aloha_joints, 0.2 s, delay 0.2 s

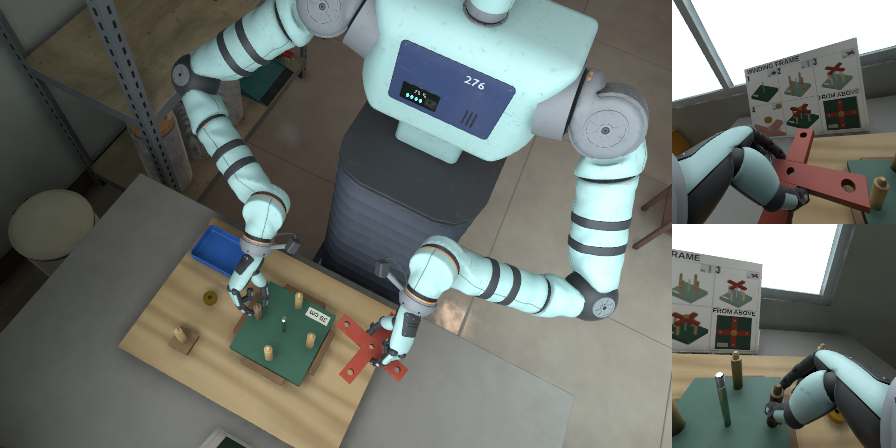R joints 29 51 -63 112 15 -64 142, 446 -151 107, 28 52 -81, 89 -46 0, 8, tips 13 24 104, 13 53 105, 5 36 62. L joints 30 34 -54 122 34 -106 143, 424 83 173, 25 -40 -88, -85 -53 0, 25, tips 13 -12 105, 12 -63 106, 5 -37 56. Torso joints 337. Base. Camera 677 43 1041, -45 -14 -88, -46 88 10
[0.524, 0.595, -0.939, 2.123, 0.600, -1.849, 2.489, 0.31, 0.013, -0.012, 0.105, 0.012, -0.063, 0.106, 0.005, -0.037, 0.056, 0.508, 0.885, -1.097, 1.956, 0.256, -1.119, 2.487, 0.09, 0.013, 0.024, 0.104, 0.013, 0.053, 0.105, 0.005, 0.036, 0.062, 0.337, 0.000, 0.000, 0.000]

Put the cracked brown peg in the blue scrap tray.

[0.524, 0.595, -0.938, 2.123, 0.600, -1.850, 2.489, 0.13, 0.013, -0.017, 0.104, 0.013, -0.059, 0.105, 0.005, -0.037, 0.056, 0.510, 0.888, -1.094, 1.964, 0.264, -1.126, 2.485, 0.04, 0.013, 0.027, 0.104, 0.013, 0.049, 0.105, 0.005, 0.036, 0.061, 0.337, 0.000, 0.000, 0.000]
